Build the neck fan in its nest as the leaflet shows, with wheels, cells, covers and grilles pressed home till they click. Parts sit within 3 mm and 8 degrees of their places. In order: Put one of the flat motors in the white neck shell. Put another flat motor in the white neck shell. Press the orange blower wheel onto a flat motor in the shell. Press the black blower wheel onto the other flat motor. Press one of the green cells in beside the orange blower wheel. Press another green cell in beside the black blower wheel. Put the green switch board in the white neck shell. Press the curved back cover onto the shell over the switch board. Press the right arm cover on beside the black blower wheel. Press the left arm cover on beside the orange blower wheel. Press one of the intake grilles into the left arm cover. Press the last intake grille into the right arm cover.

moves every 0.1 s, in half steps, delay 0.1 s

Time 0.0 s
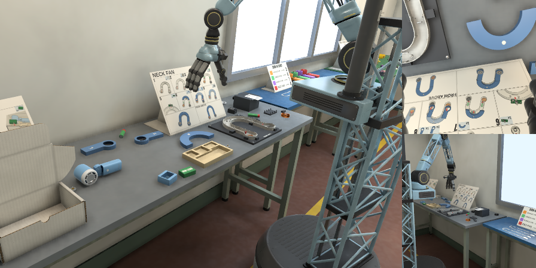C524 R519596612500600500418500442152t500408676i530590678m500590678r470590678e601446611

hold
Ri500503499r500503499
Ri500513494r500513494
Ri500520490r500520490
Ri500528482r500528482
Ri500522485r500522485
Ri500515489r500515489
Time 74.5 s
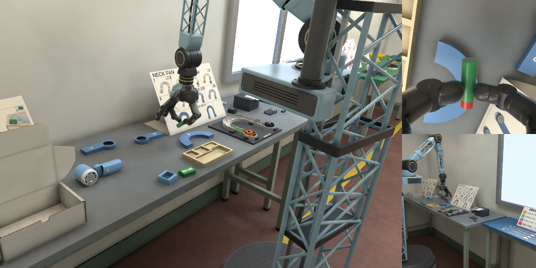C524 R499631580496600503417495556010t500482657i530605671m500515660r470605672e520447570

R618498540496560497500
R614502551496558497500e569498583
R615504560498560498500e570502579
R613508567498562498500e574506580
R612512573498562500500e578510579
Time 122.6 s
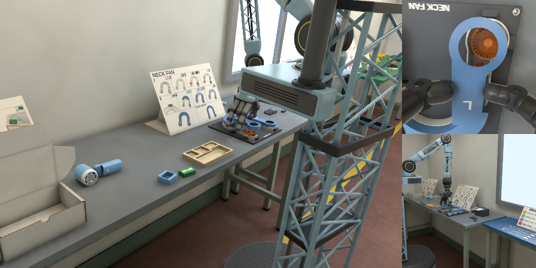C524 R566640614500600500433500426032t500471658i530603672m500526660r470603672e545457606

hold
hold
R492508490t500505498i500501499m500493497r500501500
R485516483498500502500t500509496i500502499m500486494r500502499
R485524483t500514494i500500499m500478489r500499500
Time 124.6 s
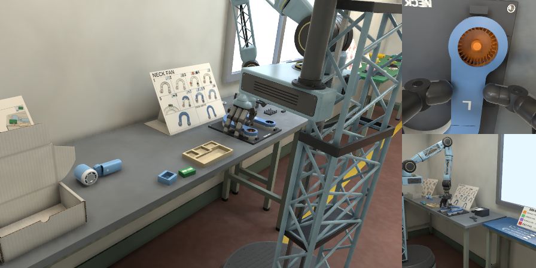C524 R564646612500600499433499426034t500469657i530595676m500527659r470596676e537464606

Ri500518490m500504501r500517490
Ri500520488r500519489
R500496500i500518488r500516489
R500478500t500496501i500513490m500504501r500513490
R500460500i500509493r500509492
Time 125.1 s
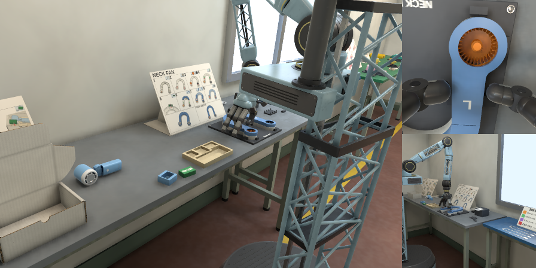C524 R564644612500600499433499426041t500466657i530619662m500531660r470617663e539462606

R495458497r500507494
R485470491500502500500i500503497
R462484478498504500500i500501499
R432492464498508500500
R406496451500514500500
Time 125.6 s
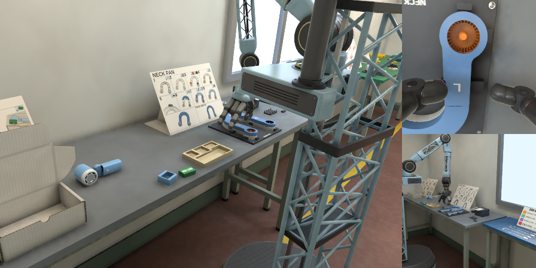C524 R556637607500600499431499428047t500464658i530624657m500534660r470624657e542453601

R387498441500518500500
R381500433500522500500
R380502435500524500500
R380502435500524500500
R378502435500522502500
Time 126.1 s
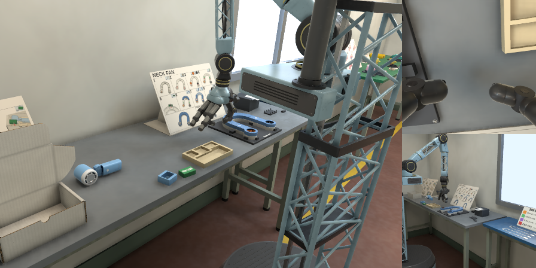C524 R526637591500600499418500443047t500463658i530625657m500534660r470624657e526452585

R380502435500522502500
R380504435500524502500
R380504435500524502500
R380504435500522502500
R380504435500522500500
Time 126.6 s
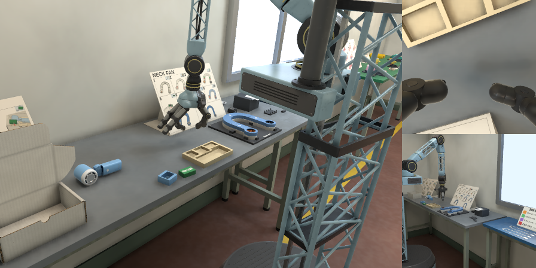C524 R495638574500600499408500462047t500463658i530625657m500534660r470624657e514454570

R380504435500524500500
R380504435500524502500
R380504435502522502500
R380504435502522502500
R380506435500522502500
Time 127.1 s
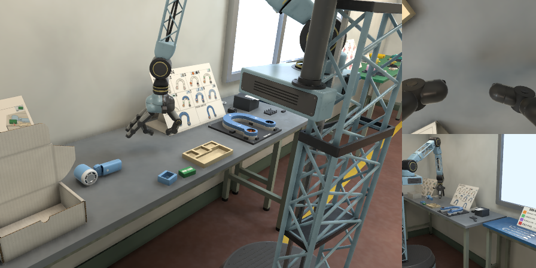C524 R464639556500600500402500482047t500463658i530625657m500534660r470624657e502461554

R380506437500524502500
R382506436500524500500
R381504433500524502500
R380506435502522502500
R382508438502522502500
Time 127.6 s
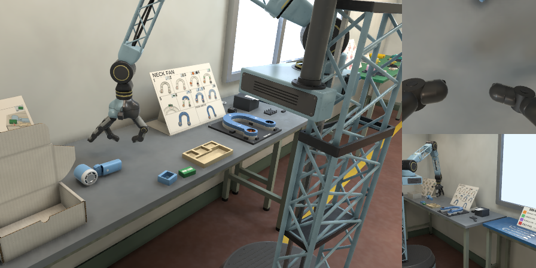C524 R433641539501600500400501504047t500463658i530625657m500534660r470624657e492472539

R380508435500524502500
R380508435500524502500
R382508438502522502500
R386510438502520502500
R395514442500516502500
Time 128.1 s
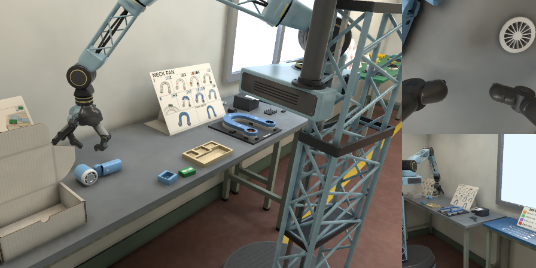C524 R403643522501600500403501525047t500463658i530625657m500534660r470624657e483491524

R419514457499510504500
R447514471
R474506487
R493502496500500502500
hold
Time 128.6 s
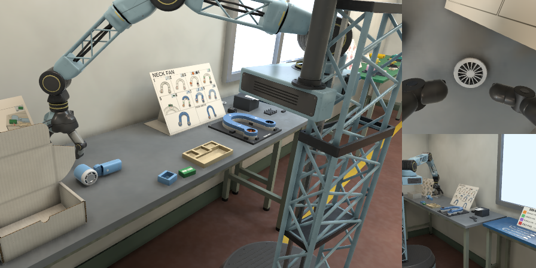C524 R390645515500600500404500529047t500463658i530625657m500534660r470624657e479503519

hold
R498522500
R496544499
R498550500
R500534500
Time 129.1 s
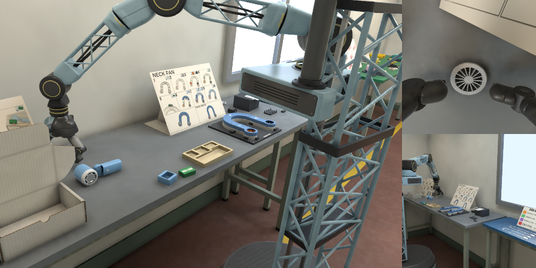C524 R390652515500600500404501529047t500463658i530625657m500534660r470624657e478509519

R502516500
R502506500
hold
Rt500501500m500498500
Rt500504500m500495500
hold
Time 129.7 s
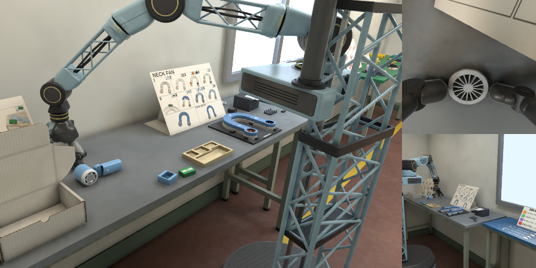C524 R390655515500600500404500529046t500464658i530625657m500533660r470624657e478511519

Rm500495500
Rt500504500m500495500
Rt500503499i500498502m500498499r500498502
Ri500495504r500496504
Ri500494505r500495505
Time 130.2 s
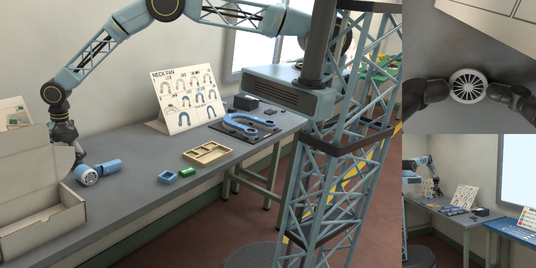C524 R390655515500600500404500529040t500466659i530623658m500530661r470623658e478511519

Rt500502499r500494505
Ri500496503r500498502
hold
R500498500i500497503m500496499r500499500
R504486503t500503499i500495504m500495498
R513472507i500494504r500496503
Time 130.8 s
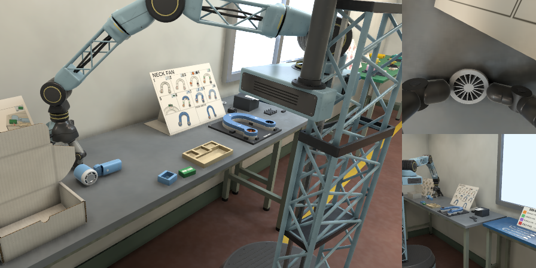C524 R390654515500600500404500529040t500467658i530617664m500530660r470618663e478510520

R539466520i500497502r500492506
R567470532500498500500i500497502
R593474545500496500500i500495503
R609476555500494498500
R617480558500494498500
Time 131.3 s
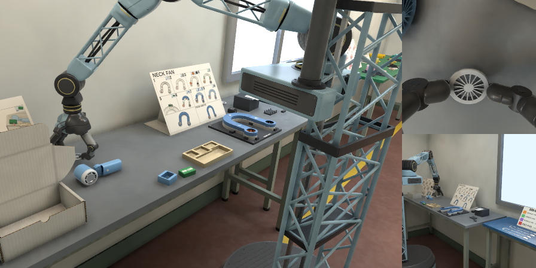C524 R405647522499600500404499528040t500467658i530609669m500530660r470610669e483489525

R617484558500494498500i500497501r500498501
R617486556500492498500
R619488558498492498500
R619488558498494498500r500498501
R617490558501494496500
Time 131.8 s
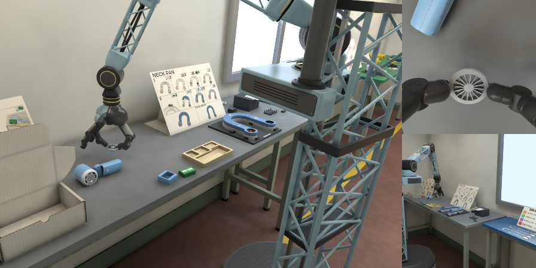C524 R435643537499600500402499521040t500467658i530605671m500530660r470607670e492471538

R617492556501494496500
R617492556500494498500
R619492558498494498500
R617492558498492498500
R617494558500492498500
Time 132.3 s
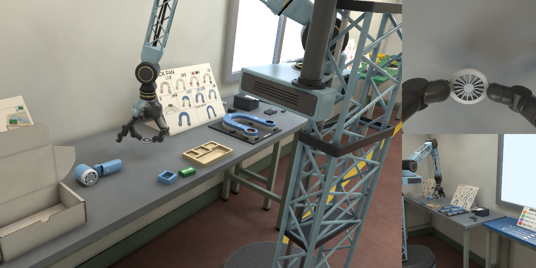C524 R465641553499600500401499515040t500467658i530605670m500530660r470606671e501460551

R617496556500494498500
R617494556500494498500
R619494558500494498500
R619496558500494498500
R617496556500494498500
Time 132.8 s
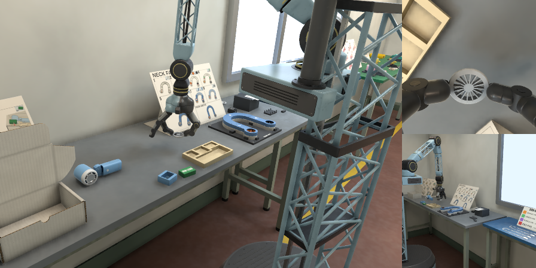C524 R496640568499600500400499509040t500467658i530605670m500530660r470606671e510455564

R617496556500492498500
R617496556500492500500
R617498556500494500500
R617498558498494498500
R617498558500494498500
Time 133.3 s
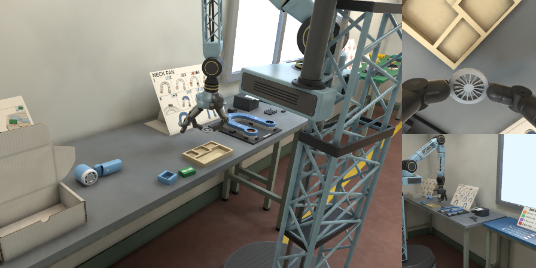C524 R526639583499600500400499503040t500467658i530605670m500530660r470606671e522454582

R617498558500494498500
R619498556500494498500e556506566
R617500556500494498500e560508565
R614502553500494500500e565510564
R604502549500496500500
